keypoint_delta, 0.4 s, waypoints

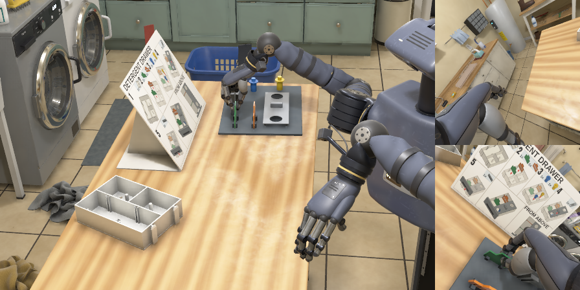R 16 954 1853, 0 100 0, -100 0 10, 0, tips 15 39 124, 24 52 126, 7 53 125, -10 40 61, -21 40 55. L 174 847 1053, 0 100 0, 80 0 61, 96, tips 15 12 123, 21 -106 124, 4 -106 125, -13 -107 122, -28 -104 102. Base. Camera 1909, -2 51 86, 100 4 0

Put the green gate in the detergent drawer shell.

R500490500t501511496i499494497m500495498r500501495l500501497 L500500500500500500500500500 B500500500
